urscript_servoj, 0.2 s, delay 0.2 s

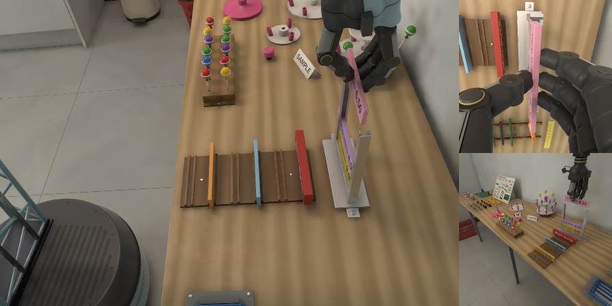R joints -7 57 -10 67 15 53 -12, 932 36 275, 8 6 -99, 99 8 9, 1, tips 0 -13 175, 30 11 178, 0 11 178, -30 11 178. Torso joints 688. Camera 822 -573 762, -14 64 -75, 99 10 -10
servoj([-0.1169, 0.9914, -0.1758, 1.1681, 0.2544, 0.9179, -0.2052])
rq_move(253)
set_thumb([0.000, -0.013, 0.175])
set_index([0.030, 0.011, 0.178])
set_middle([0.000, 0.011, 0.178])
set_ring([-0.030, 0.011, 0.178])
set_torso([0.688])

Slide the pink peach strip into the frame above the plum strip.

servoj([-0.1087, 1.0066, -0.1685, 1.1407, 0.2593, 0.9287, -0.2089])
rq_move(255)
set_thumb([0.000, 0.026, 0.149])
set_index([0.030, -0.010, 0.167])
set_middle([0.000, -0.011, 0.167])
set_ring([-0.030, -0.010, 0.167])
